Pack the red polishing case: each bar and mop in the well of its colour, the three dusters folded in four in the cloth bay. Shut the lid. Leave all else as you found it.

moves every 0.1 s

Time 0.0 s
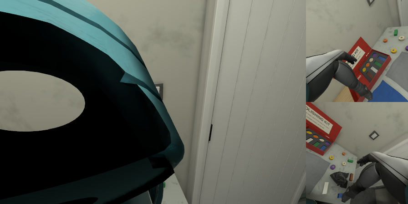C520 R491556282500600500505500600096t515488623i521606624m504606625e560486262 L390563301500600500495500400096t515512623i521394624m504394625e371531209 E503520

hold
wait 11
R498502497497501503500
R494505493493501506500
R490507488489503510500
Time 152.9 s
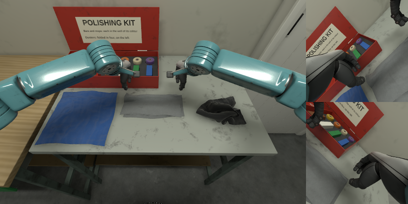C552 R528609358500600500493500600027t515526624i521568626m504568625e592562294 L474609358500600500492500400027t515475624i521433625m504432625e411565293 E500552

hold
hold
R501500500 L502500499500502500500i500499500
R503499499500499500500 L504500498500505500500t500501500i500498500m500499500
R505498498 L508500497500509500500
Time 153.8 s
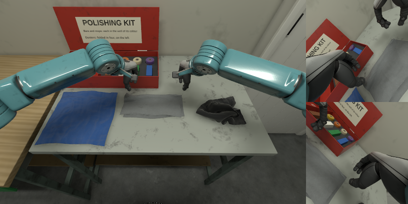C552 R532608356500600500491500600027t515526624i521568626m504568625e596561292 L480608356500600500469500405032t515476624i522430625m504430625e410564292 E500552

R508497497500498500500 L513499495500517500500t500503500i500498500m500498500
R508498497500498500500 L514499495500517500500
R508498497500498500500 L513500495500516500500t500503500i500498500m500498500
R508498497 L513501496500516500500
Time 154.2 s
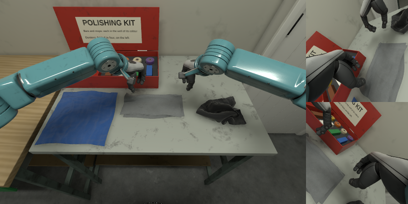C552 R535607355500600500488500599027t515526624i521568626m504568625e600561290 L485608354500600500448500415036t515479624i522428625m504428625e411564293 E500552

R508498497500498500500 L512501496500516500500t501502500i500498500m500498500
R508498497 L511502496500517500500e503496503
R508497497500498500500 L511502495500517499500t500502500i500498500m500498500
R508497497500498500500 L511503496500516499500
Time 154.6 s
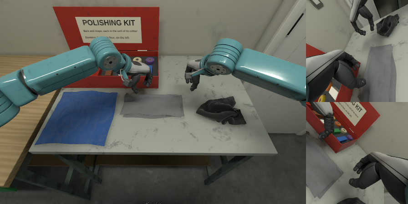C552 R538606354500600500485500599027t515526624i521568626m504568625e603560288 L490609352500600500429500430040t515481624i522426625m504426625e413563294 E500552

R509497498500498500500 L511504495500516500500t500502500i499498500m500498500
R508498497 L510506495500517500500
R508498497499498500500 L510506496500517500500t500502500m500498500
R508497497e508494496 L509507496500516500500t500501500i500499500m500499500
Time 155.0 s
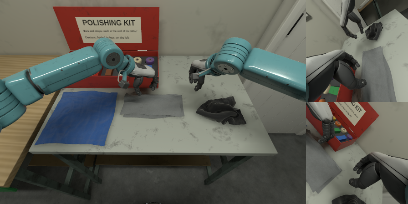C552 R541605353500600500483500599027t515526624i521568626m504568625e606559286 L494611350500600500416500446043t515482624i521424625m504424625e416563295 E500552

R508497497500498500500e508494495 L508508496500516500500t500502500i500499500m500499500
R508497497500498500500e508496494 L508509495500517500500t500501500
R508498497500498500500e508497494 L508509496500517500500t500502500i500498500m500499500
R508498497500498500500 L507510496500516500500t500501500m500499500
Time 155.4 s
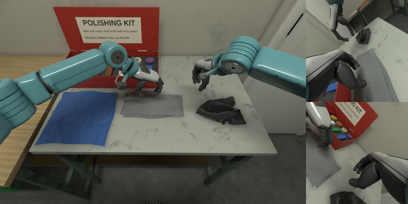C552 R545604352500600500480500598027t515526624i521568626m504568625e609557284 L498614349501600500404501471046t515484624i521423625m504423625e421565296 E500552

R508497497 L506511496500516500500t500501500m500498500
R508497497500498500500 L506510496500517500500t500501500
R508497497 L506511497500516500500
R508498497500498500500 L505512498500512500500
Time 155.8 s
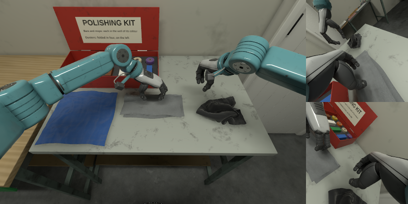C552 R549603350500600500478500597027t515526624i521568626m504568625e612556282 L500619347501600500400501494049t515485624i521422625m504421625e427567297 E500552

R508498498500498500500 L504514498501507500500
R508498497 L502516498
R508497497500499500500 L501517499
R506498498500499500500 L500513500
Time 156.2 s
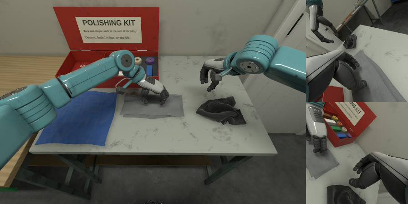C552 R552602349500600500476500597027t515526624i521568626m504568625e615555279 L502624346501600500400501500049t515485624i521422625m504421625e430570296 E500552

R503499499500499500500 L500508501
hold
L500501500
hold
hold
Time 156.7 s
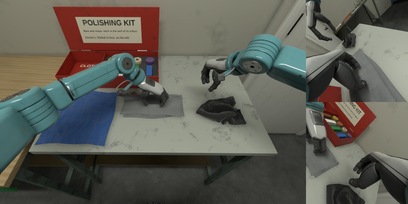C552 R553601349500600500475500597027t515526624i521568626m504568625e616555279 L502627346501600501400501500049t515485624i521422625m504421625e431571296 E500552

L500501500
L500502500
L500504500499500501500
L500506500
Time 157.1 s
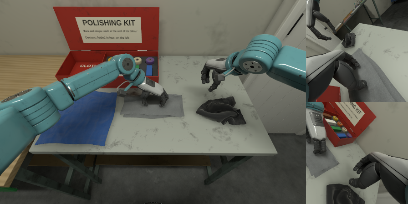C552 R553601349500600500475500597027t515526624i521568626m504568625e616555279 L502628346500600500400500500049t515485624i521422625m504421625e432571296 E500552

L500507500
L499507500
L500504500
L500502500
L500502500
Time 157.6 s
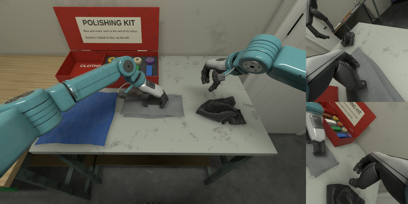C552 R553601349500600500475500597027t515526624i521568626m504568625e616555279 L502631347500600500400500500049t515485624i521422625m504421625e433572296 E500552

hold
Li500499500
hold
Li501499500
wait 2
Li500499500
Lt500498500i500501500m500502500
Lt501494500i500504500
Lt501488498i499508499m500504499
L499502499t501484498i499510499m500505499
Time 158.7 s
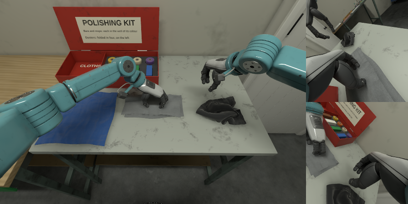C552 R553601349500600500475500597027t515526624i521568626m504568625e616555279 L502631346500600500400500500038t516478623i521426625m504424625e433572296 E500552

Lt501486498i500509499m500505499
L499502500t500492499i500506499m500505500
Lt500499500i500503500
hold
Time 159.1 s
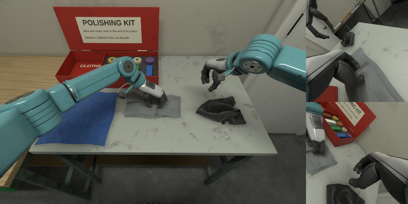C552 R553601349500600500475500597027t515526624i521568626m504568625e616555279 L502631346500600500400500500022t516469622i521433624m504429624e433572296 E500552

Lt499505502i500498501m500500501
Lt499508502i500497501m500500501
Li500496501
Lt500502501i500498501
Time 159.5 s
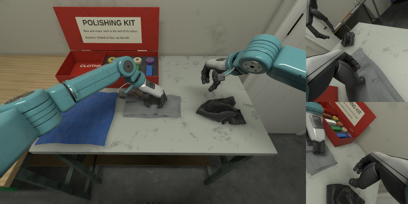C552 R553601349500600500475500597027t515526624i521568626m504568625e616555279 L502631346500600500400500500029t515475624i521431625m504429625e433572296 E500552

Lt500494499i500502500m500501500
Lt501488497i500506498m500503499
Lt501485496i500509498m500504499
Lt501488497i500508498m500504499
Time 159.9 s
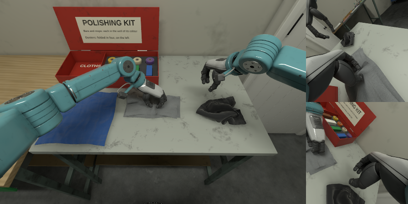C552 R553601349500600500475500597027t515526624i521568626m504568625e616555279 L501631346500600500400500500013t516463621i521438623m504432624e433572296 E500552

hold
Lt500495499i500503500m500503500
Lt500496499i500503500m500503500
Lt500496499i500504500
Lt500495499i500504499m500503500
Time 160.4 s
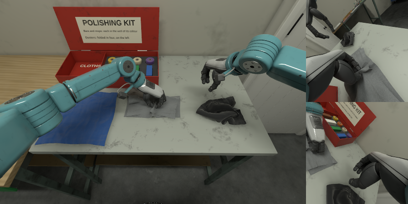C552 R553601349500600500475500597027t515526624i521568626m504568625e616555279 L501631346500600500400500500005t516459621i521441624m504436624e433572296 E500552

Li500505499m500503500
Lt501494499
Lt501494498i500505499m500502500
Lt501494498i500505499m500503500
Lt501494498
Li499506498
Lt501493498m500502499
Lm500503499
